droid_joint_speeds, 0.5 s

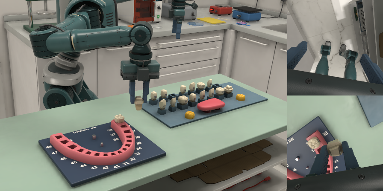R joints 98 114 -87 104 -91 101 -110, 232 -591 111, 0 0 -100, 98 18 0, 29. L joints 98 32 -84 98 -82 99 -113, 454 112 159, 0 0 -100, 0 -100 0, 110. Torso joints 362. Base. Camera 156 -1611 560, 8 92 -39, 100 -7 5

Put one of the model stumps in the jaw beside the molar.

[-0.06, 0.16, 0.00, -0.19, -0.03, -0.06, -0.65, 1.00, 0.00, 0.00, 0.00, 0.00, 0.00, 0.00, 0.00, 0.00, 0.000, 0.000, 0.000, 0.000]
